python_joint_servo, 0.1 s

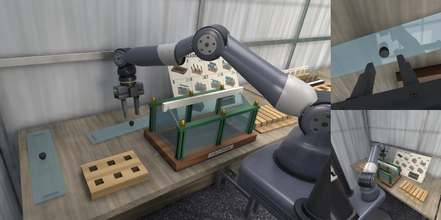R joints -31 71 31 5 88 25, 580 334 67, -20 -2 -98, 9 -100 0, 40. Torso joints 535. Base. Camera -162 657 504, 74 -49 -46, -52 -85 6
arm.servo_j([-0.541, 1.239, 0.542, 0.083, 1.540, 0.436])
arm.gripper.move(0.040)
torso.move(0.535)
base.move(0.000, 0.000, 0.000)

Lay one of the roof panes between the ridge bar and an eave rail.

arm.servo_j([-0.540, 1.245, 0.540, 0.083, 1.537, 0.436])
